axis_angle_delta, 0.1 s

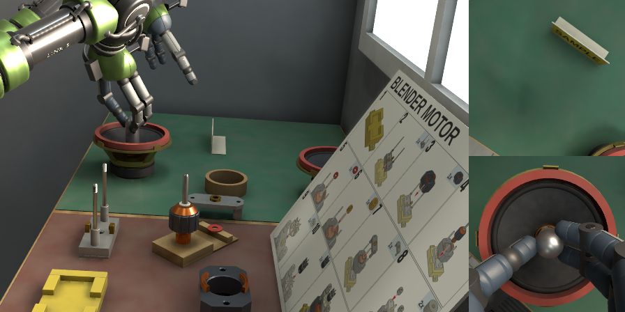R 446 298 96, 27 22 -94, 79 -61 9, 14, tips 0 -16 145, 12 15 146, -12 16 147. L 503 480 152, 37 22 -90, 52 -85 0, 126, tips 0 78 144, 12 -76 145, -12 -77 145. Base. Camera 602 -754 437, 3 94 -35, 100 0 7

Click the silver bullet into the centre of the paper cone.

right position: 0.0 0.0 -0.4; gripper: 0.1; thumb: 0.0 2.2 -1.0; index: 0.0 -1.9 -0.8; middle: 0.0 -1.9 -0.8
left position: 0.0 0.0 0.0; gripper: 12.6; thumb: 0.0 -0.1 0.0; index: 0.0 0.0 0.0; middle: 0.0 0.0 0.0
base: 0.0 0.0 0.0
